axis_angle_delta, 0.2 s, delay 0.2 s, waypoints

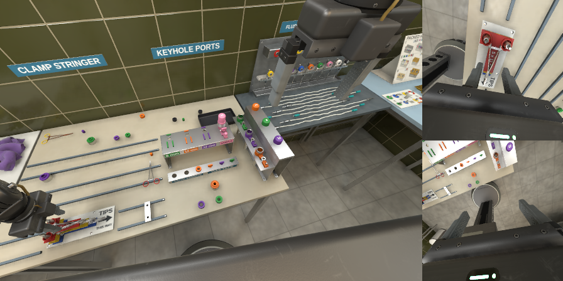R 327 -205 523, 0 0 -100, 0 -100 0, 110. L 319 472 101, 0 0 -100, 99 17 0, 43. Base. Camera 124 -10 692, 61 -9 -79, -14 -99 0

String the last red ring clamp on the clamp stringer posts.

right position: 0.0 0.0 0.0
left position: 4.4 -6.3 1.6; rotation: 0.00 0.01 1.00 20.3; gripper: 4.9
base: 0.0 0.0 0.0
